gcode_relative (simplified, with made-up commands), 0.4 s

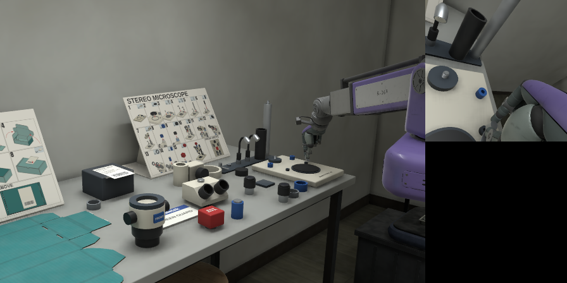R 549 -470 61, 0 0 -100, 61 -79 0, 0, tips 16 40 121, 16 63 122, 7 32 70, -8 29 64, -17 31 56. Base. Camera -48 1162 530, 51 -82 -24, -85 -53 3

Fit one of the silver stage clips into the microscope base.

G91 G1 X-0.1 Y-0.3 Z-3.0 A-2.3 B-0.5 C0.8 S0.4
